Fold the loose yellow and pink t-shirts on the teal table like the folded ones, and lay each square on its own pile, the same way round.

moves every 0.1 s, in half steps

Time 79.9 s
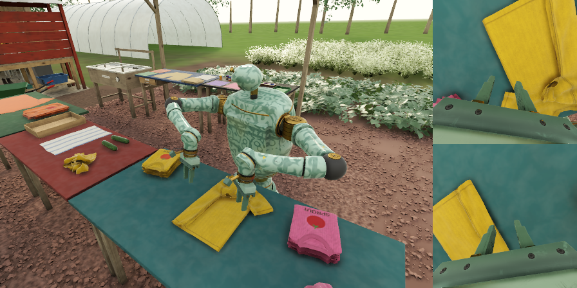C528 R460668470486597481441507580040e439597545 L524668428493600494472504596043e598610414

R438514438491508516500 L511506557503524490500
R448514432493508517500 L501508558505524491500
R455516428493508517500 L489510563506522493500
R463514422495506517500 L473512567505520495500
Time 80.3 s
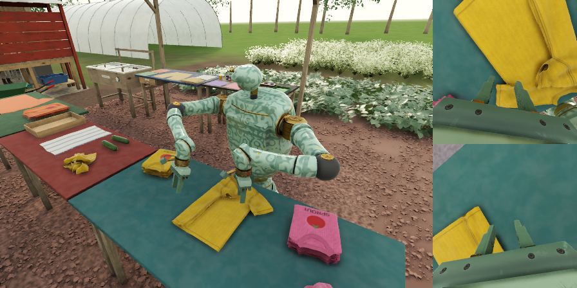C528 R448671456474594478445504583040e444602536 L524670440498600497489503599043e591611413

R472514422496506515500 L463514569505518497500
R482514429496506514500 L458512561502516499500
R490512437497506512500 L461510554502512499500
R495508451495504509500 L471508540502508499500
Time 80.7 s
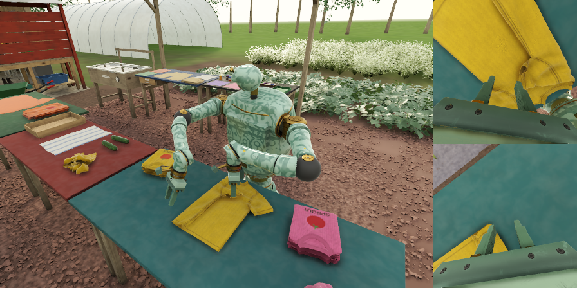C528 R443674441464591478449500586040e455609523 L515673454500600499502501600043e575612414

R499504466496504507500 L480506528502504501500
R503500482 L490502514
L497498503
R502498499 L500498500
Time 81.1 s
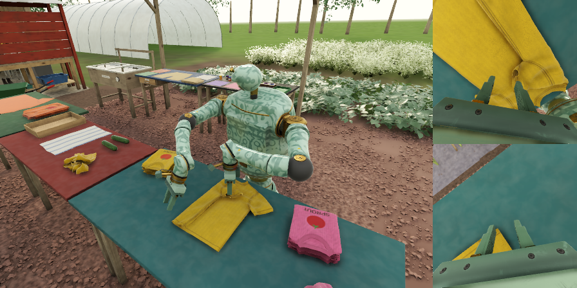C528 R442675436461589478450500587040e460611519 L512674457500600500503500600043e571613415

hold
B500500501
B500500509
B500500523
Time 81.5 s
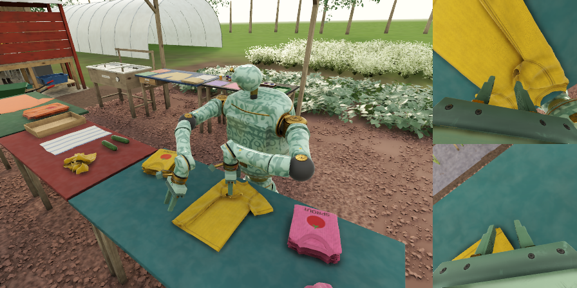C528 R444675434462589477449500586040e460611518 L514674456500600500501500600043e572613415

B500500538
B500500552
B499500562
B499500568
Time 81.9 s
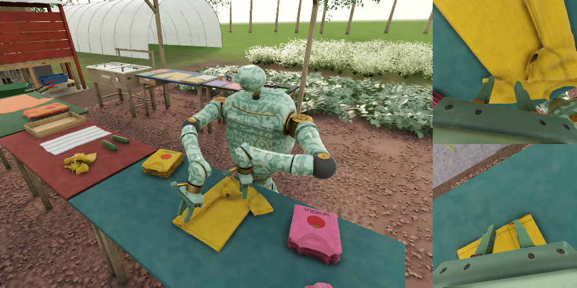C528 R466675416466589471435500576040e466611503 L530674449500600500485500599043e592613418

B500500569
B500499566
B500499559
B500500549
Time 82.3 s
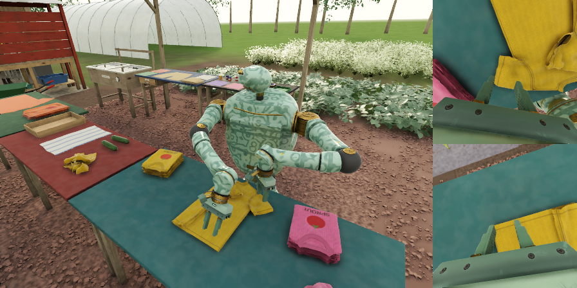C528 R493675400472589465422500563040e478611485 L550674445500600500467500594043e618613426

B500500535
B499500519
R498500501
hold
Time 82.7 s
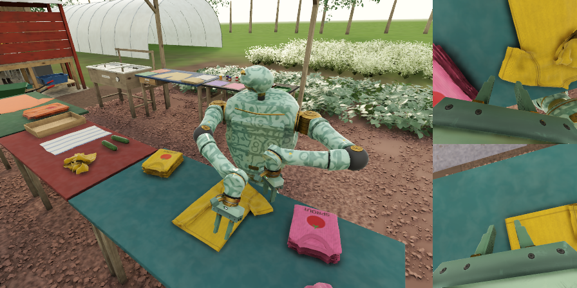C528 R501675397474589464419500559040e483611479 L556674445500600500462500592043e627613431

hold
hold
hold
hold
R499514502 L499520502
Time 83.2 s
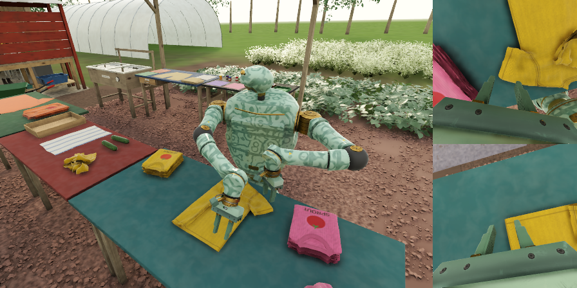C528 R501675397474589464419500559040e483611480 L556674445500600500462500592043e626613431

R498532501 L498542499
R499540502 L498552499
R498534499 L498548501
R499520502 L499528502
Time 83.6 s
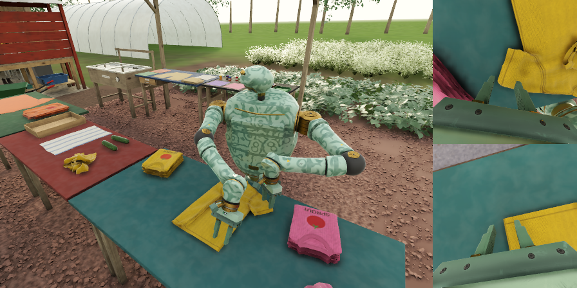C528 R500683396474589464419500559040e484616480 L555684444500600500462500593043e626619431

L499508502
hold
hold
R500500500 L500500500
R500504500 L500504500
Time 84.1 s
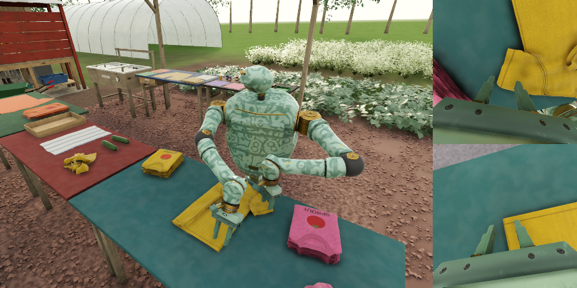C528 R500683397474589464419500559040e484616480 L555685444500600500462500593043e626620431

R501508502 L499508498
R501508502499500502500 L499510498
R501508502 L499510498
R501510502 L499508498
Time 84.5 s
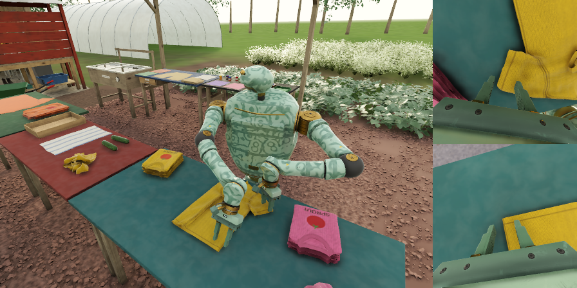C528 R500686397473589463419500559040e484618480 L555687444500600500462500592043e625622431

R501510502 L499508498
R501510502 L499510498
R501510502 L499510498
R501510502 L499510498
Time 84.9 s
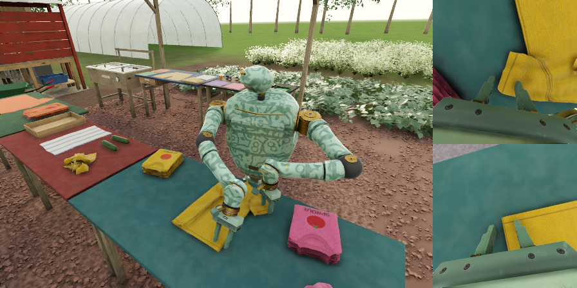C528 R501688397473589463419500559040e485619480 L554690443500600500462500593043e625623431

R503510505498498499500 L498510499
R501508502 L498510499
R499506502500500500500 L498508499
R499506502 L500506500
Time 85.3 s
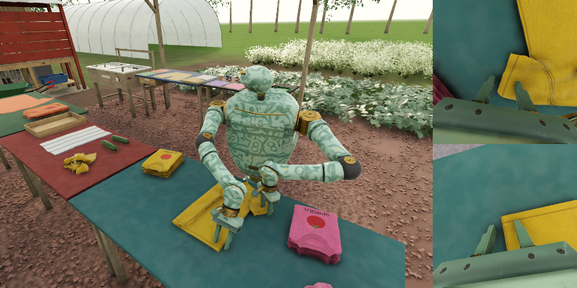C528 R501690397473589463419500558040e484620480 L554692443500600500462500593043e624625432

R500508500 L500506500
R500508500 L500508500
R501506502 L500508500
R501506502 L499506502
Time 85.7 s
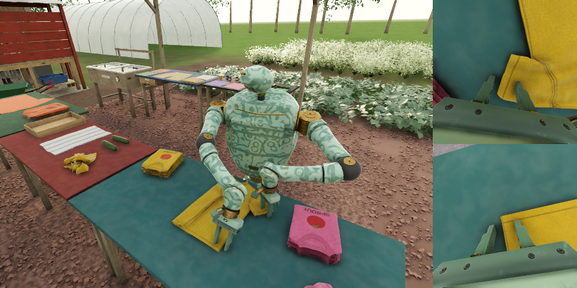C528 R501692397473589463419500558040e485621480 L554694443500600500462500593043e624626432

R500498500 L499498502
hold
hold
hold
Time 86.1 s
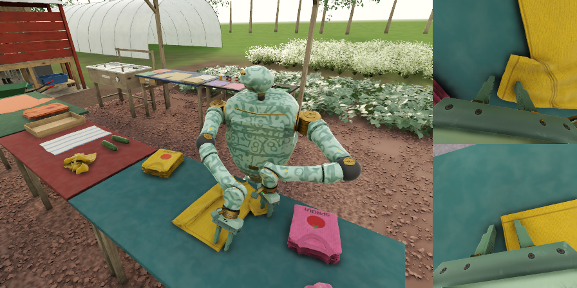C528 R501692397473589463419500558040e485621480 L554694443500600500462500593043e624626432

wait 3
R499502502 L502500501
R500504500 L502502501
R500504500 L499504502
R498506499 L500506500
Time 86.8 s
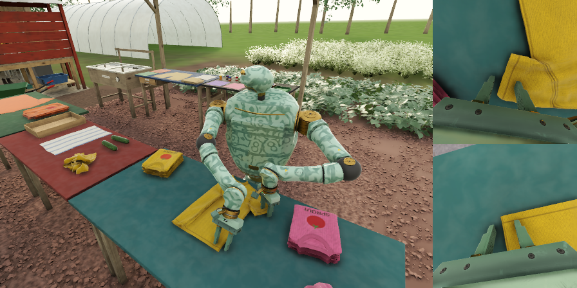C528 R501692397473589463419500558040e485622480 L554694443500600500462500593043e624626432

L500506500
L500504500
L500504500
R498506499500500500495 L500506500500500500495
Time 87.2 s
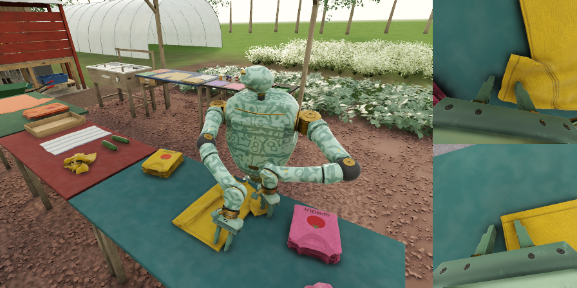C528 R501692397473589463419500558040e486622480 L554695443500600500462500593042e624627432

L499506502
R498506501501500498495 L499504504500500500494
R495506503 L498504506
R495506503498500499495 L498504506498500499495
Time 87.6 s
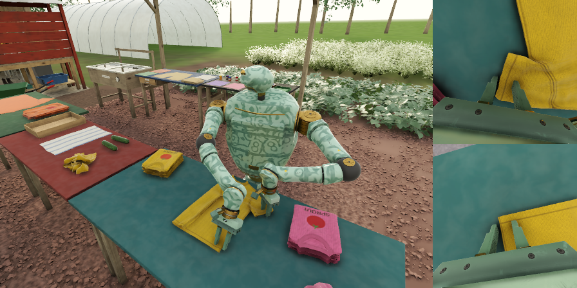C528 R500692397473589463419499558025e485622480 L554695444499600500462500593027e624627432

R493506504 L498504506
R495508503501500498496 L498506506500500500495
R493508504 L498504506
R495506505500500500495 L498504506501500498495
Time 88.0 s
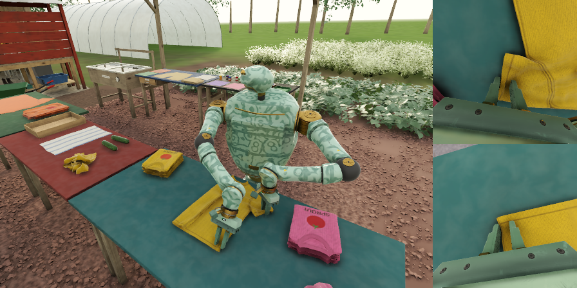C528 R499692398473589463419500558016e483621480 L554695444499600500462500592016e624627432

R493506504 L496504507
R493508502501500498495 L496506507500500500495
R493506504 L498504506
R495506505502500501497 L498504506500500500497
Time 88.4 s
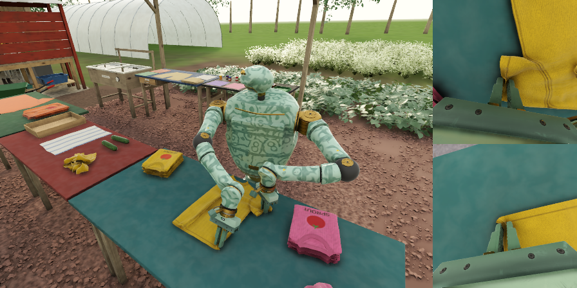C528 R498692399473589462419500558005e482621481 L553695446500600500462500593007e623627432

R493508504 L498506506
R495508503500500500495 L498506506500500500495
R493506504 L498504508
R493508504 L498504506
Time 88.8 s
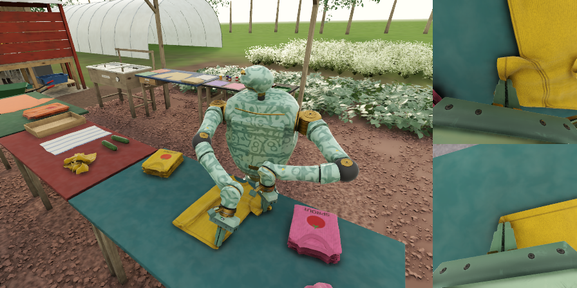C528 R497692399473589462419500558002e480621481 L552695447500600500462500593003e622627432

L499506504
hold
R498506501
L499504502
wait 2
R497502503501500498500 L499494504503498497500
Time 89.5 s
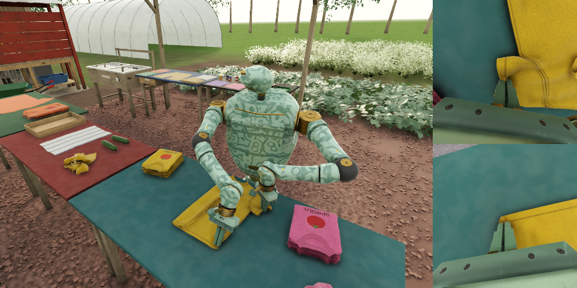C528 R497692400473589462419500558002e480621481 L552695447500600500462500592003e622627432

R495498503 L496484507504494495500
R493492502499500498500 L492476508504490493500
R495488505497502495500 L492472508506488493500
R496486505495500495500 L491468510506488493500
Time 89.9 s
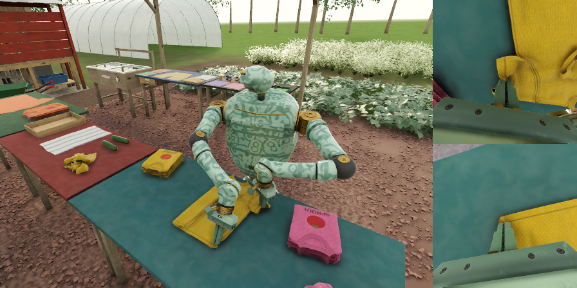C528 R496690400475589461419503558002e477619482 L551690448504600504455499589003e618623430

R495484505497500495500 L489466511506486493500
R493482504497500495500 L486466513505486491500
R492484506497500495500 L484466514505486491500
R492484508495500495500 L481464516505484491500
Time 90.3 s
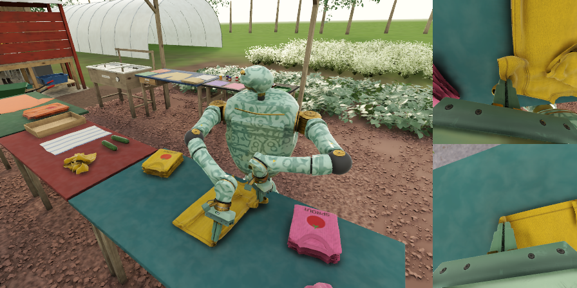C528 R495687401479589459419507558002e472617483 L547682451510599508446499584003e612616429

R490484508495500495500 L478464519506482491500
R490484508495500495500 L476464520505482489500
R487484509495500495500 L473466522503482488500
R487484511496500493500 L470468525503482490500
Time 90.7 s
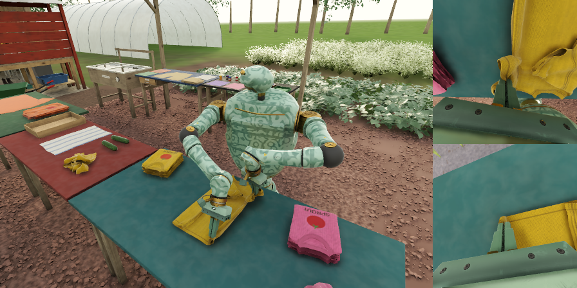C528 R492683403482588456419513558002e466615486 L542674455516598513434501576003e603608429

R486486513496500493500 L468472527503482490500
R486488513495500495500 L465476528501480490500
R484490512495500495500 L465478530500480492500
R482492512496500493500 L463482529498480493500
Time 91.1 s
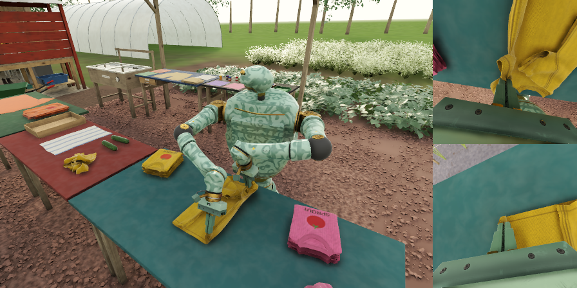C528 R489681406486587453420519557002e459613489 L534669461521597516424506565003e592602432

R484494512496500493500 L462488531498480493500e448490517
R484498514496500493500 L462496531496480493500
R482500514496500493500 L463500529493480494500
R482500514495500495500 L463504529493480494500
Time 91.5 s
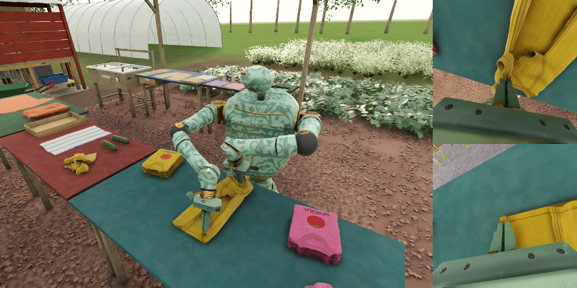C528 R485680408491586450421525556002e453613494 L526669467524596515416513553003e581599436

R484502514495500495500 L463508529493482496500
R486506513496500493500e478502519 L465514528492482498500
R487508511496500493500e481502518 L468518527490482497500
R487508511495500495500 L470522525490482499500
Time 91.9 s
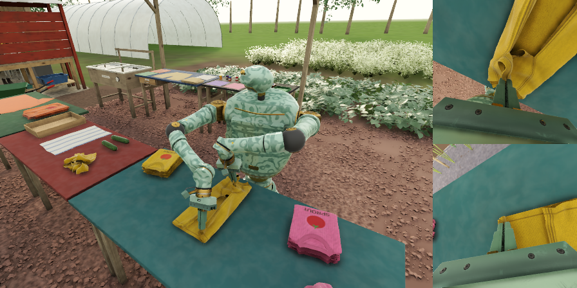C528 R482682411495585447423530556002e448614498 L518672473525596512410518540003e570598441

R487510511495500495500 L471524523490482499500
R489510509495500495500 L475526522490482499500
R492512508495500495500 L478526519489484501500
R492512508495500495500 L481526516489486501500
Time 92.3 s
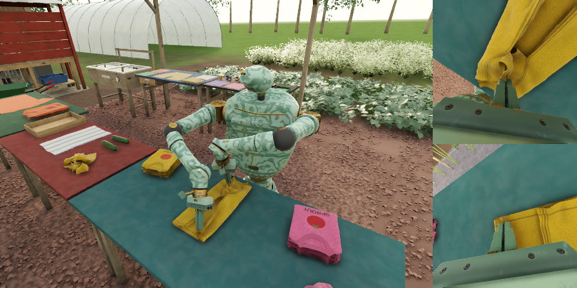C528 R479685413498583444424535555002e444616502 L513678478523597507406521526003e563599446

R492512506495500495500 L483528516489486501500
R492510506497500495500 L486528515489486501500
R496510507497500495500 L487526511491486502500
R496510505497500495500 L489524509491488502500
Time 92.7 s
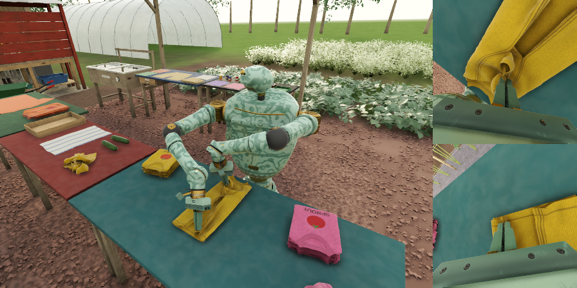C528 R478687414501582442425539554002e442619504 L509684480522597503404522515003e558601450

R497510503497500495500 L492522506491490504500
R497508503497500497500 L494520507493490502500
R499506502497500497500 L496518505493492502500
R499504502 L496510505
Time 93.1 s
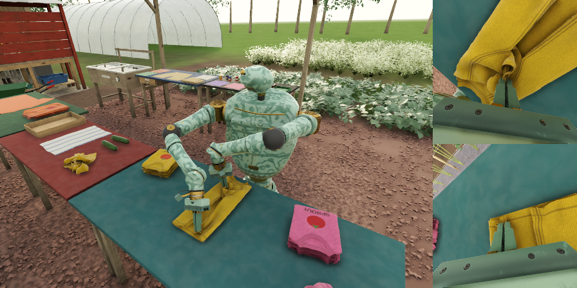C528 R477689414504580441426542553002e441621506 L508688481521598498402521508003e555602453

L499502502
L502498501500498500500
hold
hold
L499500502
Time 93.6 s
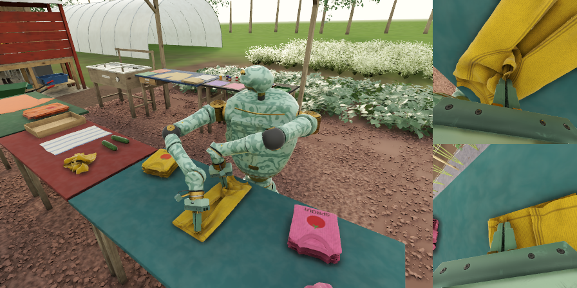C528 R477689414504580441426542553002e441621506 L508688481520598498402521507003e555602453

R500496500 L497498503
L492496506
R497496503 L490494508
R497496503500500500510 L492494508500500500510
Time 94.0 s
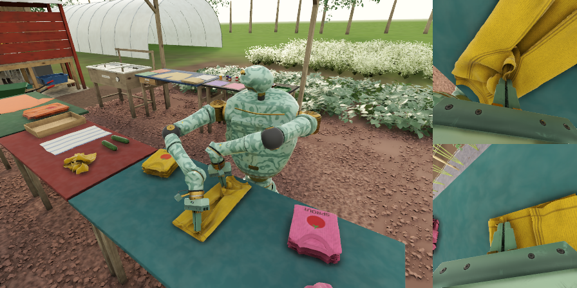C528 R476689414504580441426542553002e441621506 L507688482521598499402521507003e554602454

R497496503500500500507 L495496505500500500507
R496496505500500500504 L498498501500500500508
R495494505 L498498501
R495494505500500500511 L495496503500500500513
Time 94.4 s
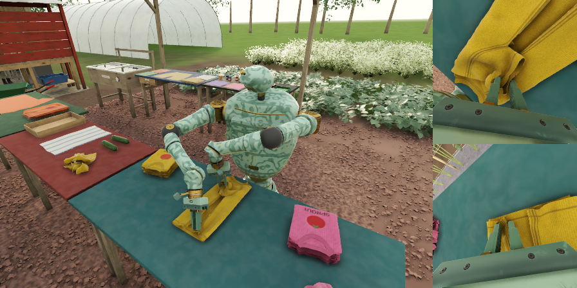C528 R475688415503580441426542553016e440620507 L506687483521598499402521507020e553602455

R497494503
R497494503 L498498501
R495496505 L493498502501500502500
R492496506500500500503 L488498507505500505500
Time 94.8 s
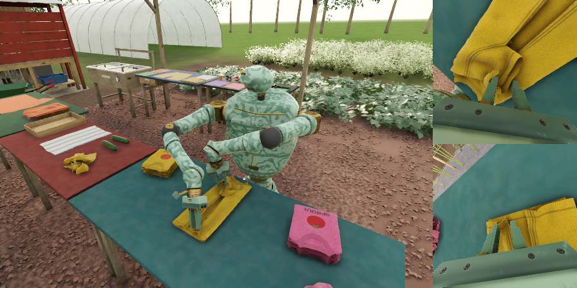C528 R474687416504581441426542553024e439620508 L504687483520598499402520507030e553603455

R489496509 L481500509506500508500
R486494513 L474500512508498510500
R481492516 L468498512508498515500
R477488517500500500505 L466498511510500517500
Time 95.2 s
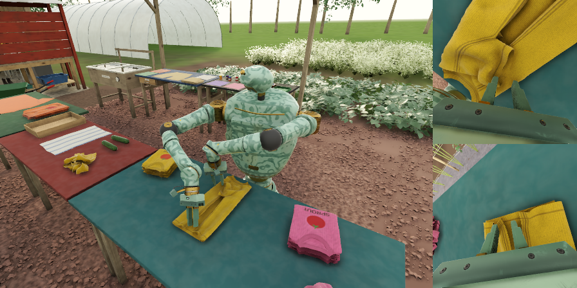C528 R471686418504580441426542553027e436619511 L499687485512599505401512507030e553605455

R476484518 L474498503510500515500
R474480520501500502503 L484494491508502510500
R474478518503500505500e488476515 L490486485504506509500
R476478518504500507500 L494480484502510509503
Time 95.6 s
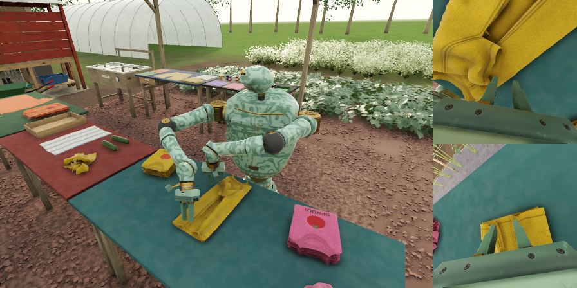C528 R465682422502581441426540553035e433616516 L494686484504599510401503510030e555607452

R479476515506500510500 L499474481502512509500
R482476514508498510503 L503470480500516508500
R486478513508498510500 L508470479498516508500
R489478509508500510500 L512470480496516507503
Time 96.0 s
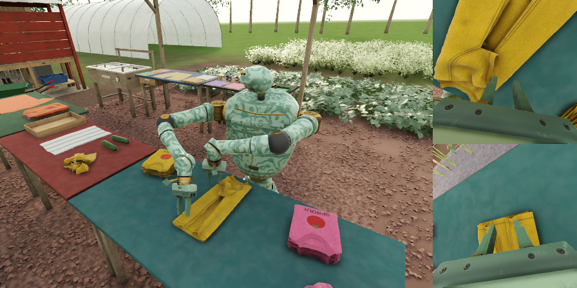C528 R461677425497584445422532554038e432611518 L495680480499599510402497521033e560604448

R492480508506500510500 L513472481496514505500
R492482506506498510500 L514474479496514505500
R492484506506498510500 L516474478497514503500
R495484505506500510500 L518474480497514503503
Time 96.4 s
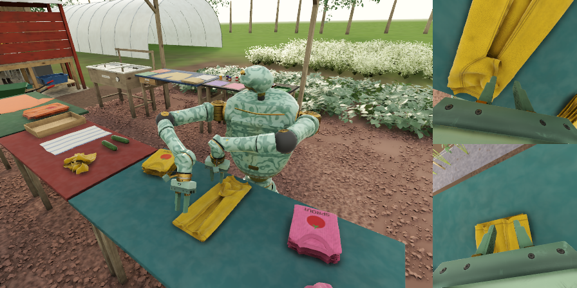C528 R459673427491585449420524555038e432607517 L498674475496600508405494531036e565601444

R497486503506500510500 L518474480497512503500
R498484501506498510503 L518476478497512503500
R499486502506500508500 L518480480497510503500
R499490502505500505500 L517484484498508501500
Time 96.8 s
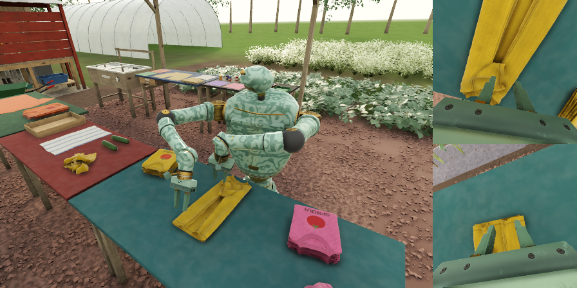C528 R459671427485587453418516555041e434604515 L502669470494600506409492540039e571598441

R499492502503500505500 L513486489498506501500
R499494502 L508490494498506501500
R499496502501500502500 L505494495
L502498499
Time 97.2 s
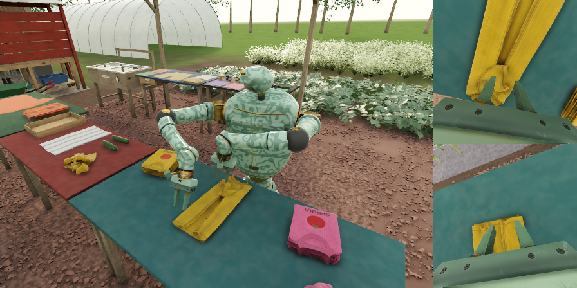C528 R458670428483587454418513556041e434603514 L504667468493600505410491544039e573597440

hold
hold
hold
B500500499
B500500489
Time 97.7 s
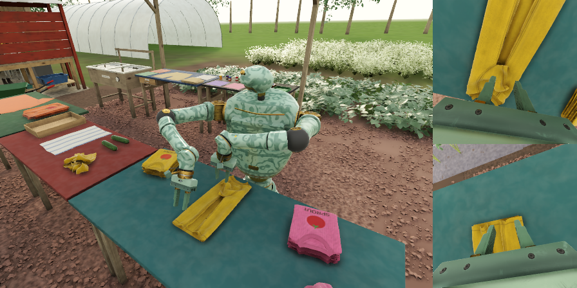C528 R458670428483587454418513556041e434603514 L503667469493600505411491544039e573597440

B501500472
B502500456
B503500446
B502500446
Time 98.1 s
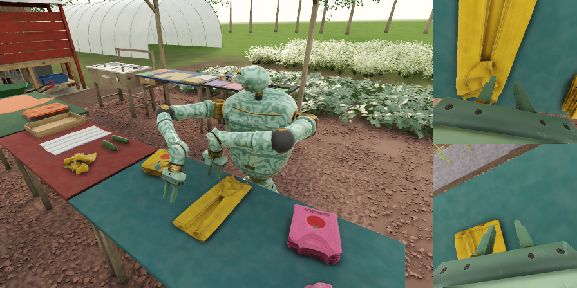C528 R441670443476587457427513567041e430603529 L492667477494600506417492556039e560597439

B502500454
B501500470
hold
hold
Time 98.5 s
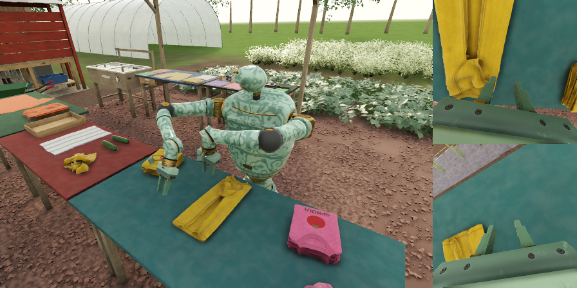C528 R434670452474587459432513572041e429603542 L487667482495600506422492562039e549597439

hold
hold
hold
R502498501502494501500 L505498489499502502500
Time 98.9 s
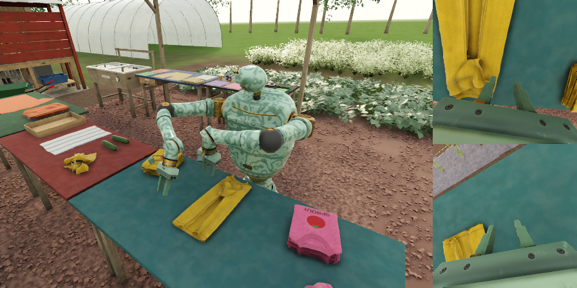C528 R434670452474587459431513571041e429603541 L487667482494600506422492562039e549597439

R505496497504488499500 L511496476499506504500
R507494496506484500500 L517494461498512506500
R510492494506478500503 L522494448498516506503
R512492493509470498500 L526492436498518508500
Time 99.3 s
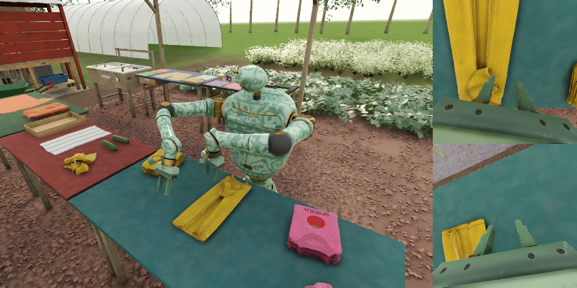C528 R436668450480589460421510561044e429603541 L491666472491599506428489569042e556598434

R512492493509466498500 L527492431498520508500
R514494493509466498500 L526494428496522507500
R515494492509466498500 L523496430495524509500
R515496492507464498500 L519496431497526510500
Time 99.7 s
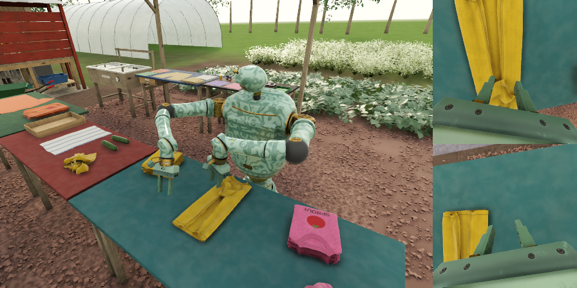C528 R439667449492592462408508539044e429604540 L496665457485599506442486580042e569601426

R515496490506464500500 L516496434498526508503
R515498490506464500500 L510496439496526507500
R517498490504464499500 L507496442495526509500
R517498490502464499500 L503498445497526510500
